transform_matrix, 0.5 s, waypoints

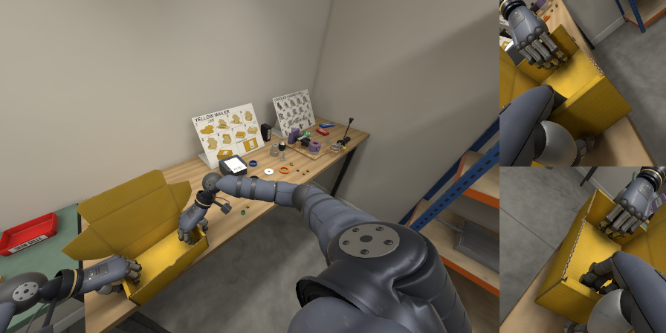R 493 -113 890, -1 4 -100, -4 100 4, 36, tips 15 15 124, 21 66 125, 4 66 125, -13 65 122, -28 67 109. L 487 109 879, 0 -9 -100, -4 100 -9, 4, tips 16 -40 122, 21 -59 124, 4 -59 124, -12 -58 121, -27 -59 109. Base. Head -40 38. Camera 116 -56 1473, 60 -51 -62, -64 -77 0
right matrix: -0.999 -0.038 -0.005 0.493 -0.039 0.998 0.043 -0.113 0.003 0.043 -0.999 0.890; gripper: 0.036; thumb: 0.015 0.015 0.124; index: 0.021 0.066 0.125; middle: 0.004 0.066 0.125; ring: -0.013 0.065 0.122; little: -0.028 0.067 0.109
left matrix: -0.999 -0.036 0.003 0.487 -0.036 0.995 -0.090 0.109 0.000 -0.090 -0.996 0.879; gripper: 0.004; thumb: 0.016 -0.040 0.122; index: 0.021 -0.059 0.124; middle: 0.004 -0.059 0.124; ring: -0.012 -0.058 0.121; little: -0.027 -0.059 0.109
base: 0.000 0.000 0.000
head: -0.698 0.662

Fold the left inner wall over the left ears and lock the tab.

right matrix: -0.999 -0.038 -0.003 0.493 -0.039 0.998 0.059 -0.117 0.001 0.059 -0.998 0.886; gripper: 0.029; index: 0.021 0.059 0.125; middle: 0.004 0.056 0.125; ring: -0.013 0.054 0.122; little: -0.027 0.058 0.109
left matrix: -0.999 -0.035 0.002 0.487 -0.036 0.995 -0.089 0.109 0.001 -0.089 -0.996 0.879; gripper: 0.000; thumb: 0.018 -0.065 0.110; index: 0.020 -0.043 0.117; middle: 0.004 -0.054 0.122; ring: -0.012 -0.055 0.120
